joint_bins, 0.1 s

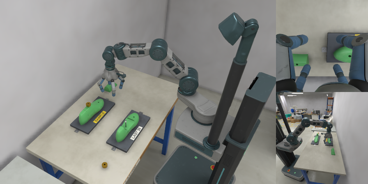R joints 17 -45 39 70 -1 71 -25, 635 177 110, -1 0 -100, 59 81 0, 97, tips 0 -58 158, 58 0 157, 0 58 157, -59 0 157. Torso joints 538. Base. Camera -226 1066 1149, 45 -61 -66, -80 -61 2

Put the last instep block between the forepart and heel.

127 139 140 112 128 132 118 155 128 128 128 128 128 128 128 128 128 128 128 128 128 128 128 128
